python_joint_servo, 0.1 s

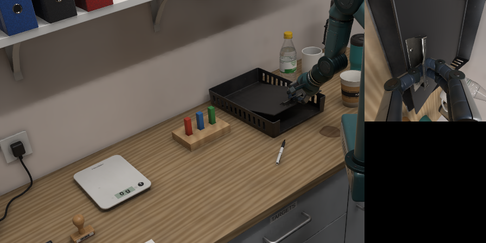R joints -4 -38 45 127 -3 -33 1, 497 294 959, 47 47 -74, 53 52 67, 0, tips 0 -5 120, 10 5 123, -10 6 123. Torso joints 786. Camera -970 339 1769, 83 20 -51, 17 -98 -11
arm.servo_j([-0.078, -0.666, 0.777, 2.213, -0.055, -0.582, 0.018])
arm.gripper.move(0.000)
arm.move_thumb(0.000, -0.005, 0.120)
arm.move_index(0.010, 0.005, 0.123)
arm.move_middle(-0.010, 0.006, 0.123)
torso.move(0.786)

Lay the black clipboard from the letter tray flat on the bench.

arm.servo_j([-0.049, -0.705, 0.623, 2.346, -0.042, -0.629, 0.015])
arm.move_thumb(0.000, 0.021, 0.101)
arm.move_index(0.010, -0.019, 0.108)
arm.move_middle(-0.010, -0.018, 0.108)
